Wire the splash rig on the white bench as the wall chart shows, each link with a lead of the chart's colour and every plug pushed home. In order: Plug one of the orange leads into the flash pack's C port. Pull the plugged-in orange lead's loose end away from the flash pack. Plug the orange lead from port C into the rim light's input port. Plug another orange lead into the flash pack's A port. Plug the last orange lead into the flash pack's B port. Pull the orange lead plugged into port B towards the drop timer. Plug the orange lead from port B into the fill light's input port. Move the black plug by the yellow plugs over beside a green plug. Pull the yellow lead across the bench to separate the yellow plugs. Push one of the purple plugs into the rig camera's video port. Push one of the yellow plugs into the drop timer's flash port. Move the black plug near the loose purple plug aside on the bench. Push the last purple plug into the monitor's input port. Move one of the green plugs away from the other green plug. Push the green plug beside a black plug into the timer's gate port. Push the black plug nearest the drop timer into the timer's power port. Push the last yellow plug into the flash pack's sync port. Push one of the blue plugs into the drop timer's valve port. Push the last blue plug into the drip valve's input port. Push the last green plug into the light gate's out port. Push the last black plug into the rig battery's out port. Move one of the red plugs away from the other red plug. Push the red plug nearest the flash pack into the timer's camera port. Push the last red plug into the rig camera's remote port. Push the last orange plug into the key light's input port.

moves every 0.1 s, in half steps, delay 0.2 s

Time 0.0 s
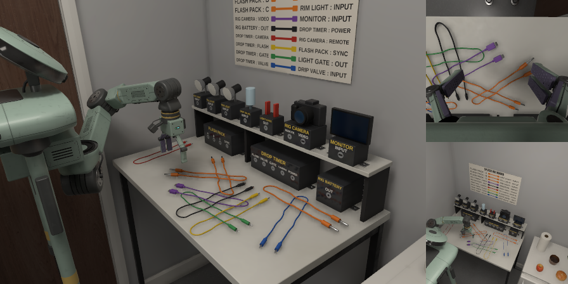C521 R462616530500600500442500581120e388577578

hold
R500500498498498500500
R501500492494494499500
R500502480486486498500e488500499
R501500468476474497500e478498498
R503496454464464498500e470500499
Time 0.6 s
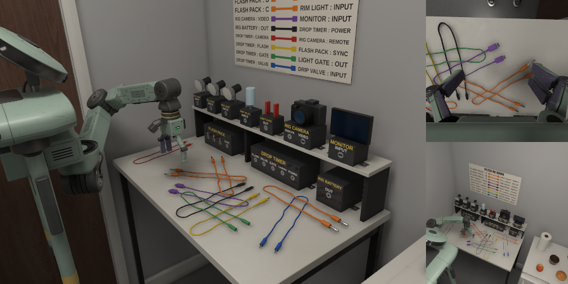C521 R463616529501600497439503579120e388577578

R508488445454454497500e464504498
R515476437446442500500e456504497
R523458436437432505500e452504495
R533440441428424510500e447504492
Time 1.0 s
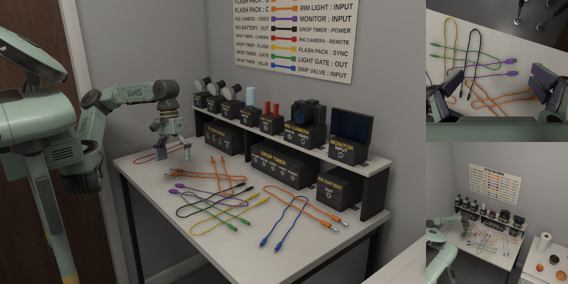C521 R464614518507595469418523553120e382576577

R543420452418416513500e441508490
R553404474409412518500e435512489
R562388501401410523500e435510485
R567382535396412527500e438508481
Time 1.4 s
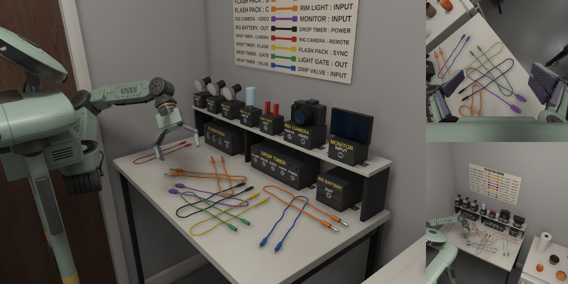C521 R472600507530569434405525482120e371576575

R567384570392414529500
R559390603388416528500
R545406628391424524500
R532424646391428522500
